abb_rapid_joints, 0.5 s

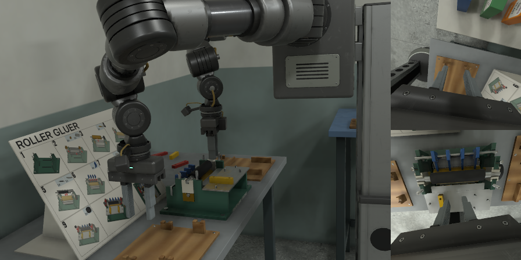R joints 91 5 -117 122 -67 -13 20, 356 -77 157, 0 0 -100, 7 -100 0, 28. L joints 94 61 -120 121 -66 -12 52, 390 400 162, 0 0 -100, 100 -9 0, 38. Torso joints 861. Base. Camera -8 1212 527, 30 -93 -21, -95 -29 -7
T_ROB_R: MoveAbsJ [90.9,5.5,-116.8,122.4,-66.6,-13.4,19.7], vmax, fine, tool0;
T_ROB_R: g_MoveTo 28.4;
T_ROB_L: MoveAbsJ [94.3,60.9,-120.3,120.9,-66.0,-11.6,52.1], vmax, fine, tool0;
T_ROB_L: g_MoveTo 38.1;
Set_torso [860.7];
Set_base [0.0,0.0,0.0];

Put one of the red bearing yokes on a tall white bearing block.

T_ROB_R: MoveAbsJ [94.1,24.0,-122.5,115.8,-60.3,-9.4,-25.3], vmax, fine, tool0;
T_ROB_R: g_MoveTo 36.0;
T_ROB_L: MoveAbsJ [94.4,60.7,-121.2,120.7,-65.2,-11.8,51.9], vmax, fine, tool0;
Set_torso [863.5];
